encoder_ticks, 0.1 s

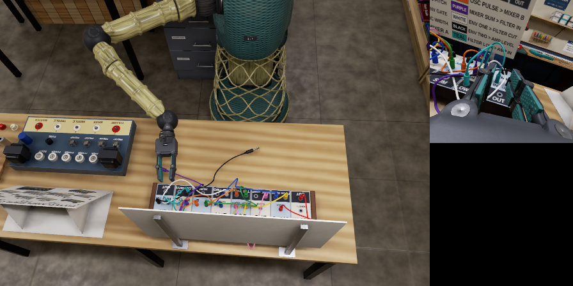R joints 98 60 70 111 -2 44 101, 913 -295 959, 98 10 -15, 10 -100 0, 31. Torso joints 528. Base. Camera 1381 20 2160, -46 -10 -88, -9 99 -7
3165,2728,2846,3309,2024,2552,3193,31,528,0,0,2048

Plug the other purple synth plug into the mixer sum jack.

3180,2735,2844,3321,2041,2554,3180,53,528,0,0,2048
